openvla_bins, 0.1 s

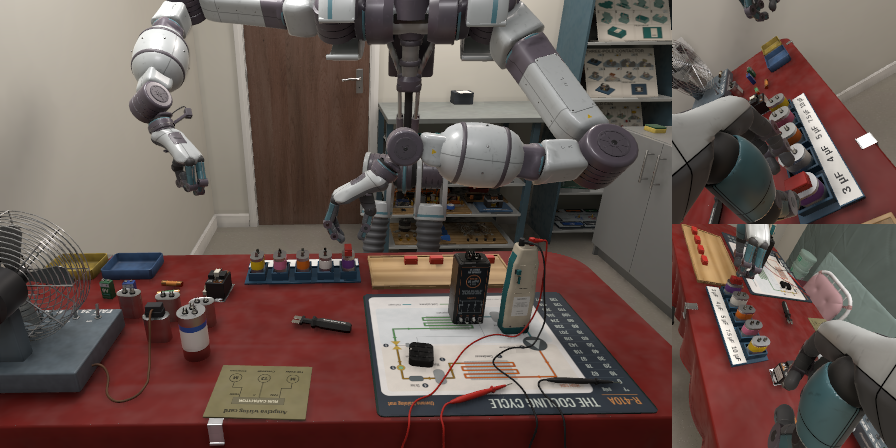R -375 -78 1223, 0 92 38, 70 27 -66, 10, tips 24 37 133, 26 80 136, 8 54 93. L 37 24 1163, 0 92 39, 100 -3 7, 31, tips 21 -32 153, 34 -83 154, 9 -84 154. Base. Camera 600, -1 -92 -39

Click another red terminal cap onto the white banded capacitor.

128 128 128 128 128 128 21 128 128 128 128 128 128 128 128 128 137 127 131 129 108 119 66 128 128 128 128 128 129 128 128 128 128 128 128
